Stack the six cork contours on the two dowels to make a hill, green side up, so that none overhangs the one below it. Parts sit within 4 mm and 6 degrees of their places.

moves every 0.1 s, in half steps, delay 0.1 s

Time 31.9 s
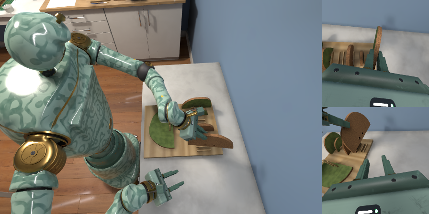C559 R510680274578550537543500410036e425624202 L540669315572567482478497402011e475649391

L469476530499530478500
L462486532503532480500
L459492530505532480500
L457498528505532480500
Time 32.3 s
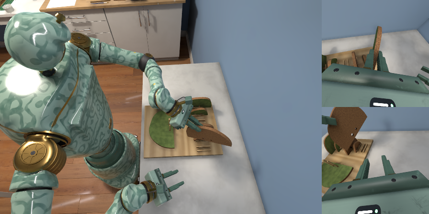C559 R510680274578550537543500410036e425624202 L534664321576555464456503410011e474651409

L455502526507532482500
L455506526511532481500
L455510524515530481500
L453512524515528481500
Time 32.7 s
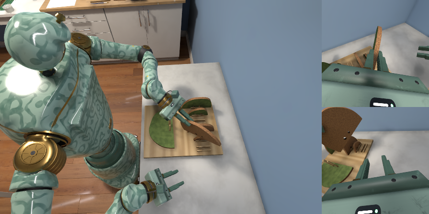C559 R510680274578550537543500410036e425624202 L524664327573546449437515424011e470651425

L453512522517526481500
L453514522521526479500
L455516520523524479500
L455518520523520479500
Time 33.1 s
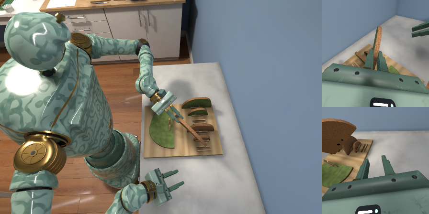C559 R510680274578550537543500410036e425624202 L514667332568543441427535441011e466649436

L457518520523518477500
L457518518525516475500
L459516516525512475500
L461516516523510475500
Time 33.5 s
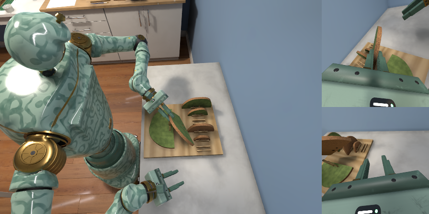C559 R510680274578550537543500410036e425624202 L505671336567542439428557460011e462648442

L463516516523508473500
L467516516522506469500
L469516514520504469500
L469516512518504469500
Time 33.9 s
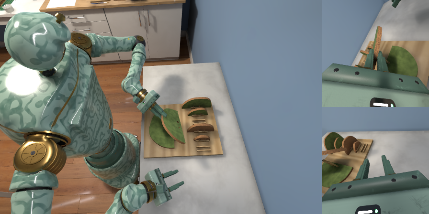C559 R510680274578550537543500410036e425624202 L497674339571539442438574474011e459651444

L469514512516502467500
L471514512516502465500
L473514511514502465500
L474514509512500465500
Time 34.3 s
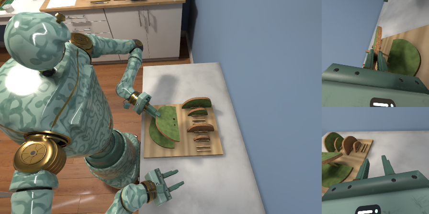C559 R510680274578550537543500410036e425624202 L491678342578529445458590488011e455657444

L474516509510500465500
L476516507508500470500
L480518507507500474500
L484520505505500478500
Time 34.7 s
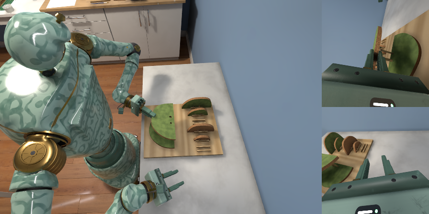C559 R510680274578550537543500410036e425624202 L484682344584511446485599498011e451663444

L490518505501500486500
hold
hold
L500500500
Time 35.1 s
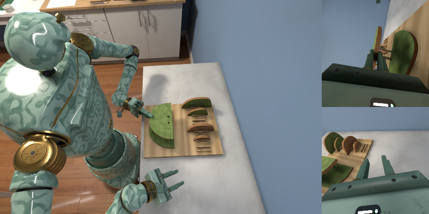C559 R510680274578550537543500410036e425624202 L482685345584503446497600500011e449665443

hold
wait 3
L500500500500500498500
hold
hold
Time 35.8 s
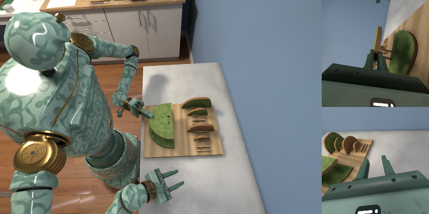C559 R510680274578550537543500410036e425624202 L482686345584502446497600500011e449665443

L504510502502500498500
L508522504504498498500
L506520502
L502512500
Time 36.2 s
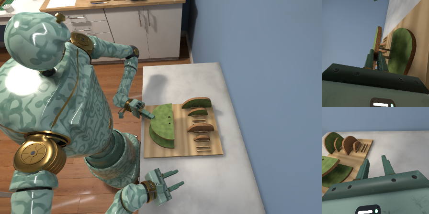C559 R510680274578550537543500410036e425624202 L483689345585503447498600501011e448666443

L500508500
L500510500
L500514500
L500514500
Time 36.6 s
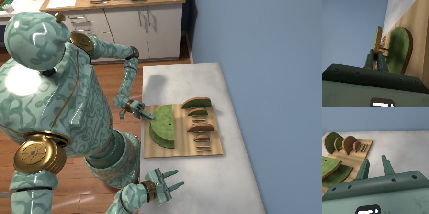C559 R510680274578550537543500410036e425624202 L484691345585503447498600502011e448667442

L498510500
hold
hold
hold
L500516502500500502500
